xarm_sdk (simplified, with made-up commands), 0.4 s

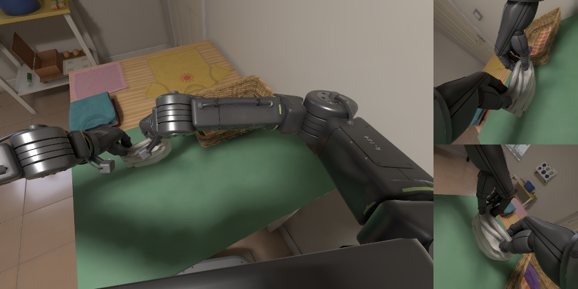R 451 109 983, 5 4 -100, 76 64 6, 0, tips 14 41 104, 18 55 105, 3 52 106, -10 48 102, -23 49 91. L 428 192 983, 7 -2 -100, -96 28 -7, 2, tips 13 -41 104, 18 -55 106, 3 -56 105, -11 -49 103, -23 -51 92. Base. Head -8 55. Camera 125 -8 1412, 57 -8 -82, -14 -99 0
right.set_servo_cartesian([451.5, 109.3, 982.7, 176.4, 0.1, 130.0])
right.set_gripper_position(0)
right.move_thumb(14.4, 41.0, 103.9)
right.move_index(18.0, 54.8, 105.3)
right.move_middle(3.1, 51.9, 105.8)
right.move_ring(-10.1, 48.2, 101.9)
right.move_little(-23.0, 48.9, 91.5)
left.set_servo_cartesian([427.9, 192.4, 983.2, -176.0, -0.3, -106.3])
left.set_gripper_position(22)
left.move_thumb(13.4, -40.8, 103.8)
left.move_index(18.4, -55.2, 105.6)
left.move_middle(3.2, -55.8, 105.0)
left.move_ring(-11.0, -49.0, 102.5)
left.move_little(-23.1, -50.8, 92.0)
base.move(0.0, 0.0, 0.0)
head.move(-8.0, 54.9)

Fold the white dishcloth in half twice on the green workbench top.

right.set_servo_cartesian([435.3, 105.0, 964.3, 179.3, 0.0, 130.5])
right.move_thumb(13.9, 48.3, 101.0)
right.move_index(17.7, 49.7, 104.0)
right.move_middle(3.3, 48.4, 104.5)
right.move_ring(-10.1, 48.0, 101.9)
left.set_servo_cartesian([412.8, 186.6, 963.9, -179.2, 0.1, -107.7])
left.set_gripper_position(0)
left.move_thumb(13.2, -47.6, 101.1)
left.move_index(17.8, -48.5, 103.7)
left.move_middle(3.3, -53.6, 104.1)
left.move_ring(-10.9, -49.5, 102.5)
left.move_little(-22.9, -51.5, 91.7)
